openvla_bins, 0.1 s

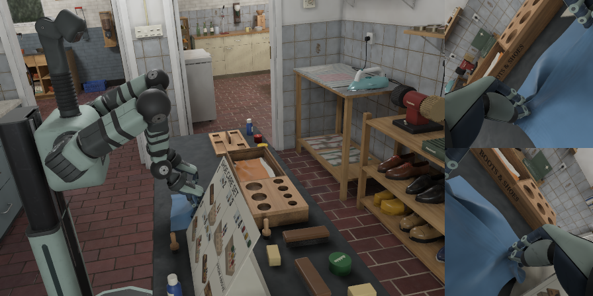R -90 210 1259, 8 92 39, 98 -14 12, 0, tips 14 36 105, 19 45 106, 2 40 104, -10 38 102. L -121 154 1417, 9 92 39, -98 14 -11, 0, tips 13 -31 105, 18 -41 105, 3 -40 105, -11 -38 102. Base. Camera 728, -8 -92 -39

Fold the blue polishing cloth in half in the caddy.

128 121 126 128 128 128 0 128 128 128 128 128 128 128 128 128 128 128 128 128 121 127 128 128 128 0 128 128 128 128 128 128 128 128 128 128 128 128 128 128 128
